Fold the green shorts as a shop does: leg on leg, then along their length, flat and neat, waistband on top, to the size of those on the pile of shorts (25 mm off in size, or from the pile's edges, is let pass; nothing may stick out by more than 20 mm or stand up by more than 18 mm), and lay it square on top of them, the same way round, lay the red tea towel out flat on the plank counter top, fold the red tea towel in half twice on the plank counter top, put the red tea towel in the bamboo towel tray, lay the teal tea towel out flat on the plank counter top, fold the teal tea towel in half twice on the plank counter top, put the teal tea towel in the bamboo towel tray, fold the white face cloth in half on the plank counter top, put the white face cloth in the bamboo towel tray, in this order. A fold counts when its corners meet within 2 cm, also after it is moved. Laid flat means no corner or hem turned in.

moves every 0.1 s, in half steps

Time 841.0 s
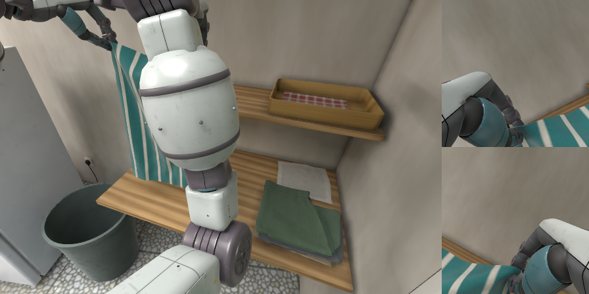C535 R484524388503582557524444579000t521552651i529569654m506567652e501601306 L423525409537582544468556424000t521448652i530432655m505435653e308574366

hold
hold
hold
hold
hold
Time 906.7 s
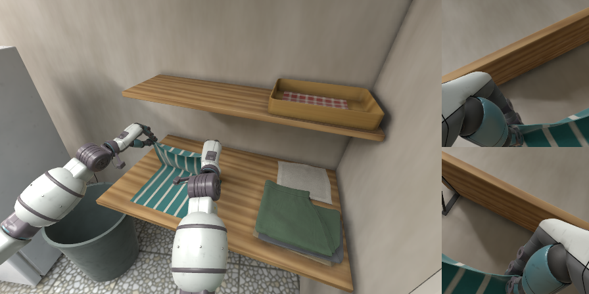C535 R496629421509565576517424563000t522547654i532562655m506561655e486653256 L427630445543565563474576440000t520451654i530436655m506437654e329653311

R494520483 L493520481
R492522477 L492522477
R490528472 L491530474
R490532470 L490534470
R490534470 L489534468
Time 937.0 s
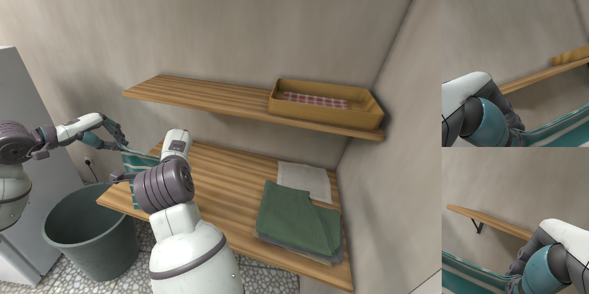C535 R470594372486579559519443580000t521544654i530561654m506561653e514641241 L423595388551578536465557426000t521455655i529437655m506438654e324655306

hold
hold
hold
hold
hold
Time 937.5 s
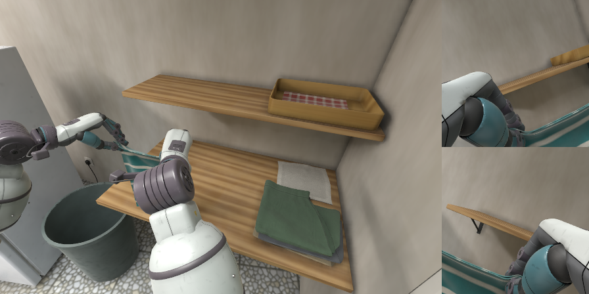C535 R470594372486579559519443580000t521544654i530561654m506561653e514641241 L423595388551578536465557426000t521455655i529437655m506438654e324655306

hold
R500508500 L500508500
R500518500 L501518502
R501528504 L501528504
R503530508 L503530508
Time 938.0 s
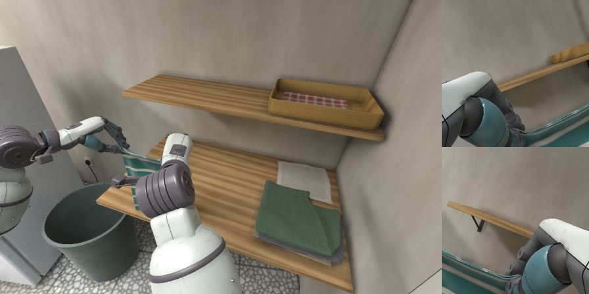C535 R470598372486579559519443580000t521544654i530561654m506561653e513643239 L423599389551578536465557426000t521455655i529437655m506438654e323656304

R507530521 L507528519
R511526532 L511526532
R514524542 L515524543
R516522545 L516524547
R516522545 L516520545
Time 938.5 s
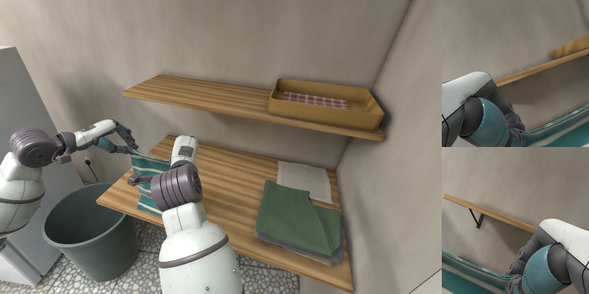C535 R473604382486579559519443580000t521544654i530561654m506561653e511644240 L426605398551578536464557426000t521455655i529437655m506438654e324656304

R515518543 L515518543
R515518543 L514518542
R515518543 L514520542
R514520542 L513520544
R514520542 L513520544
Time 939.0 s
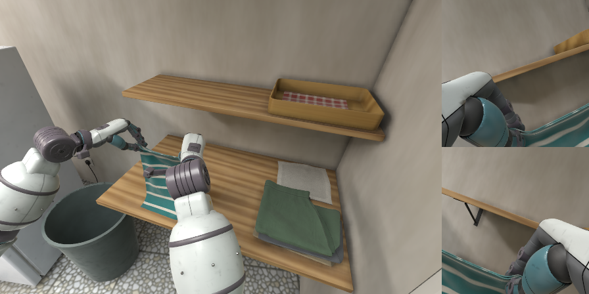C535 R477609392486579559519443580000t521544654i530561654m506561653e510643246 L430610408551578536464557426000t521455655i529437655m506438654e327654308

R514522542 L514522542
R514524542 L514522540
R514524540 L512524540
R516524539 L512524540
R516528539 L514528540
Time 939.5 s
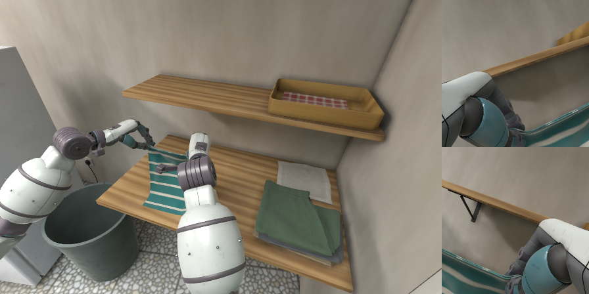C535 R481615403486579559519443580000t521544654i530561654m506561653e508642251 L434617420551578536464557426000t521455655i529437655m506438654e329652312

R513528538 L514526540
R511530537503500501500 L513528538502500499500
R511528537 L511530537
R511528532502500499500 L509530533502500499500
R512524528 L508524529
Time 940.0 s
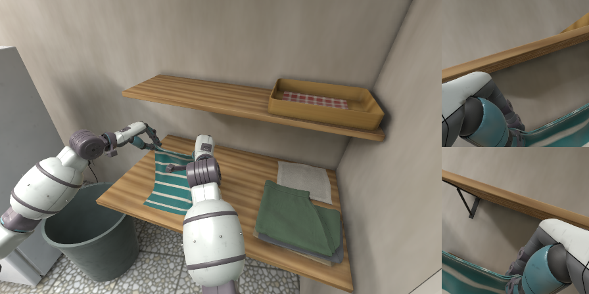C535 R484623413486579560519443580000t521544654i530561654m506561653e506642256 L437624429551578537464558427000t521455655i529437655m506438654e332651315

R509522520502500499500 L507518521
R505514515 L505514515502498499500
R503506508 L503506508
hold
R500500500
L500500500
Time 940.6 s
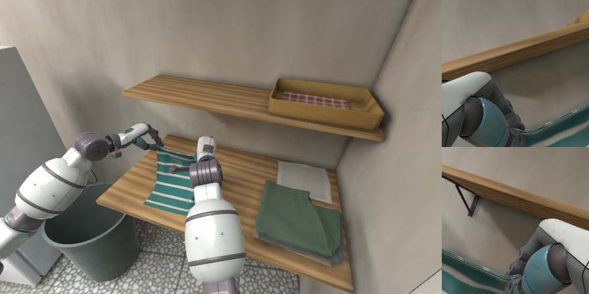C535 R485625416486578561518442579000t521544654i530561654m506561653e505642257 L438627432551577538465559427000t521455655i529437655m506438654e333651315

hold
hold
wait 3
R501502504 L501502504
R503506509 L503506509
R505512515 L506512517
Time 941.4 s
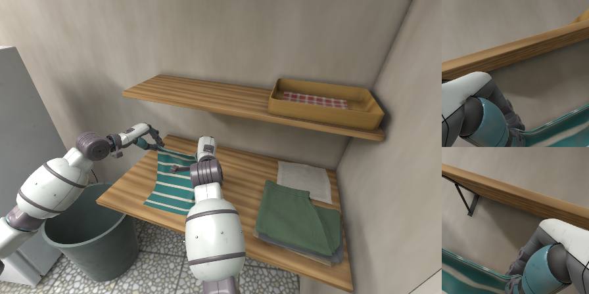C535 R486626417486578561518442579000t521544654i530561654m506561653e505642258 L438627433551577538465559427000t521455655i529437655m506438654e333651315

R507514521502500499500 L507516521
R508518523 L508520523502500499500
R508522523 L508520523
R507524521 L507524521
R507524519e498498507 L507524519
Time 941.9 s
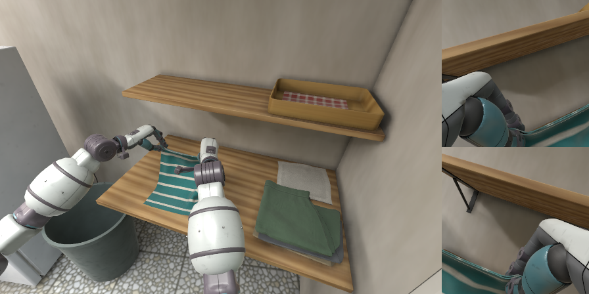C535 R488632423486578561518441579000t521544654i530561654m506561653e504642261 L440633439551577538465559427000t521455655i529437655m506438654e335649317

R508526516502502499500e499500504 L506526517502500499500
R506526513e497502503 L503526516
R503526509502500499500e492504501 L501526510502500499500
R501522508504500499500 L501522508504500499500
R502520506 L501518504
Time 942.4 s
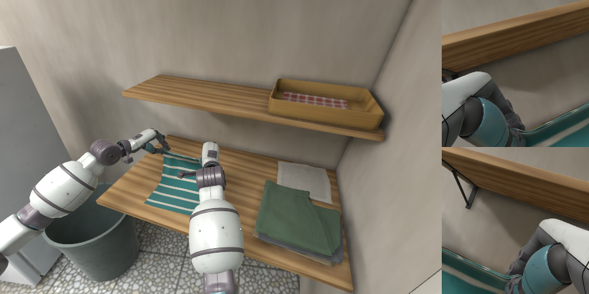C535 R489638426487577563518439577000t521544654i530561654m506561653e503642261 L441639442552576540466561429000t521455655i529437655m506438654e335649318

R501516502502500499500 L501516502
R501506502 L501508502
R500504500
hold
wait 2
R499502496 L498502494502500499500
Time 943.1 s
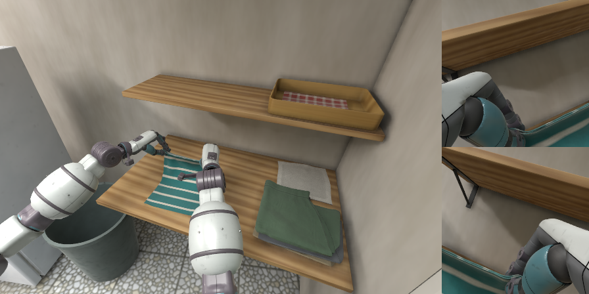C535 R489640426487576563518439577000t521544654i530561654m506561653e502643261 L441641443552576540466561429000t521455655i529437655m506438654e335649317

R497506491502500499500 L497504486
R496508482504500499500 L493508475504500499500
R494506477504500499500 L491506467504500499500
R491504469506500498500 L488506460506500498500
R490504465508500497500 L488504458506500498500
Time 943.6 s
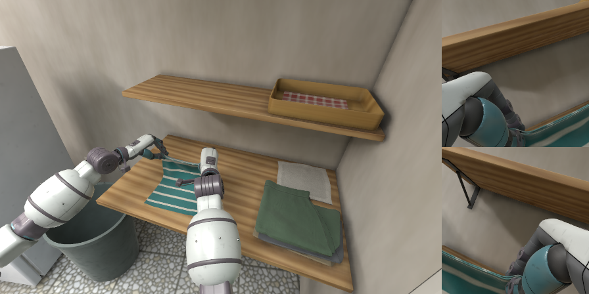C535 R488641422488575565518437576000t521544654i530561654m506561653e501646256 L440642437553574542466563430000t521455655i529437655m506438654e333653311

R489510463508500497500 L488514458508500497500
R490518465509500497500 L489520462509502497500
R489530468509500497500 L490532465509502497500
R490538470509500497500 L491534467509500497500
R490536470509500497500 L491538467509500497500
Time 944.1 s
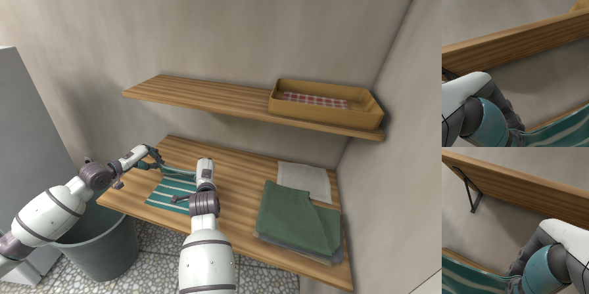C535 R485646413490569571515430570000t521544654i530561654m506561653e496652244 L436647426555569548468570436000t521455655i529437655m506438654e327658299

R491536469508500497500 L491536467508500497500
R491534469508500497500 L491534469508500497500
R491536469508500497500 L491534469508500497500
R491536467508500497500 L491536467506500498500
R489534468506500498500 L491534467506500498500
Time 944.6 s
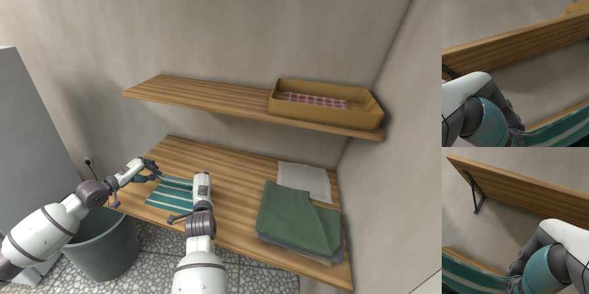C535 R483655405492564576513425565000t521544654i530561654m506561653e490657234 L434656418556564552470575441000t521455655i529437655m506438654e323662288

R489534468506500498500 L491532469508500497500
R490532470508500497500 L490534470508502497500
R492530471506500498500 L490530472506502498500
R493526475506500498500 L492526475506500498500
R493520481 L495520480
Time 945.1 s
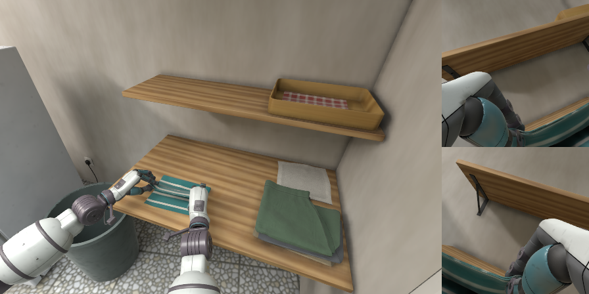C535 R480663397493560579512422561000t521544654i530561654m506561653e485660225 L432664411558560556471579446000t521455655i529437655m506438654e319663280

R495516485 L497518484502500499500
R497508492502500499500
hold
L500500500
hold
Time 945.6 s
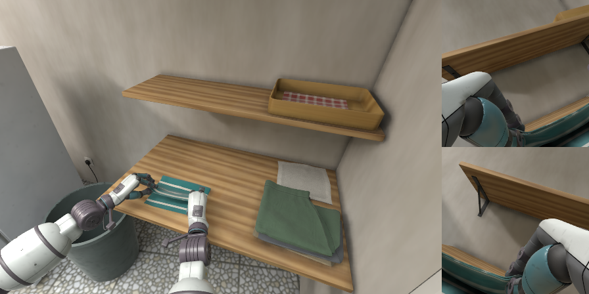C535 R480665395493559580511420560000t521544654i530561654m506561653e483661223 L431666409558559556471579446000t521455655i529437655m506438654e318663278

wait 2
R499502498 L499502498
R499506496 L499506496
R497512492 L497512492
R497514491 L496514489
R495516487 L495518485502500499500
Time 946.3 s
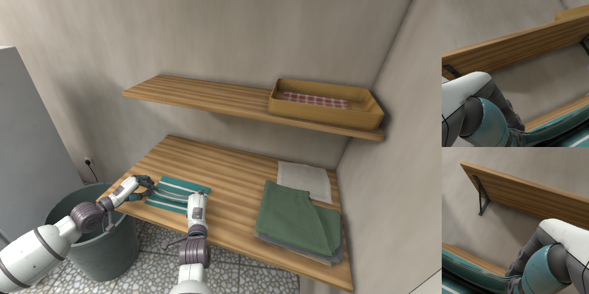C535 R479667394493559580512421560000t521544654i530561654m506561653e482661221 L431668407558559556471579446000t521455655i529437655m506438654e318664277

R495516485 L495518485
R495516485503500501500 L495518485
R497514486 L495514487502500499500
R499512490502500499500 L496512489
R497508492 L497508492502500499500
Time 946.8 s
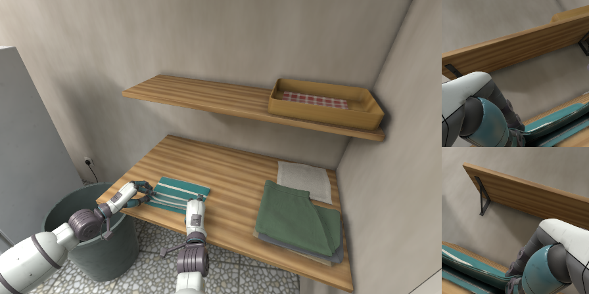C535 R478671390493558581512420559000t521544654i530561654m506561653e480662218 L429672404558558557472580447000t521455655i529437655m506438654e316664273

hold
hold
L500500500
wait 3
R499500498 L499498498
R499498498 L498498494
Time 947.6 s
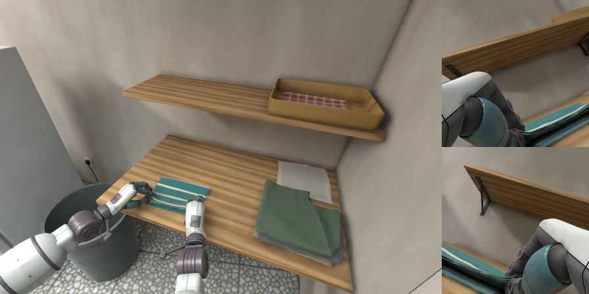C535 R478671390493558581512420558000t521544654i530561654m506561653e480662217 L429672403558557558472581448000t521455655i529437655m506438654e316664272

L497498492
R501498497 L498498494
L499498496
hold
hold
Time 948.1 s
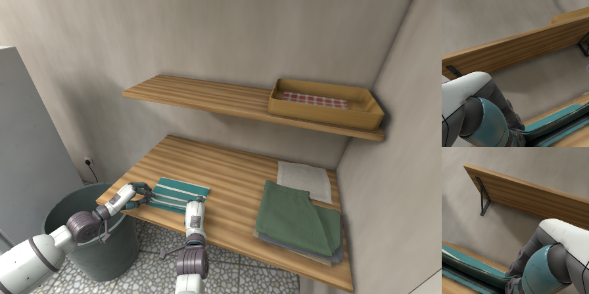C535 R478671389493558581511420558000t521544654i530561654m506561653e480662217 L429672402558557558472581448000t521455655i529437655m506438654e316664271

hold
R499498503t502522493i499490496m500498499 L501498502t502477492i500513495m500504497
R499494504t501516495i499496498m500501500 L501496502t501484495i500506497m500502498
R501494504t500505498i499507501m500507501 L503494503t501494498i500495501m500495500
R501494504t500506499i500508502m500505502 L503494503t500494499i499497501m500497501
R501496504t501503499i500511501m500507502 L501494504t501496498i500492501m500494501
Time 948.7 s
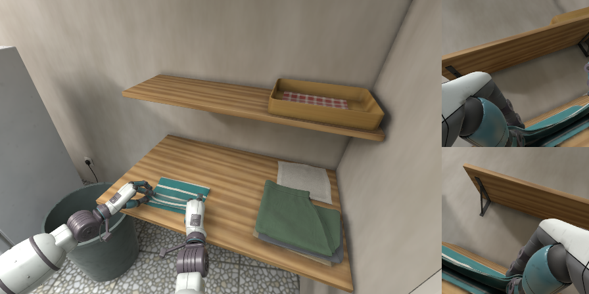C535 R478670390493558581512420558000t520546654i530564655m506567654e480662217 L429671403558557558472581448000t521454655i530435656m506435654e316664272

R499494504t502505499i500508500m500501501 L501494504t501494498i500496498m500498500
R501494504t501499499i500509498m500504500 L502494506t501498498i500492498m500496500
R501494504t500494500m500506500 Lt501504499i500488496m500494500
Rt500490500i500507500m500509500 L501498502t501510499i500483497m500491500
Rt500489500i500506500m500509500 Lt500512500i500490500m500490500
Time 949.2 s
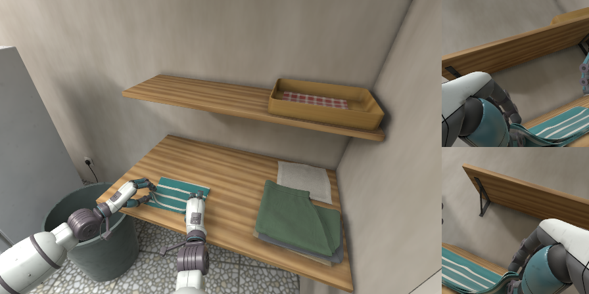C535 R478669391493558581512420559015t521541653i530577654m506576655e481662218 L430670403558557558472581448016t522458652i530418652m506425654e316664273

Lt499509501i500497502
Li500503502m500496500
Li500503501
hold
Rt500499500i500501500m500501500 Lt500501500i500499500m500499500
R497498497 L499498496i500499500
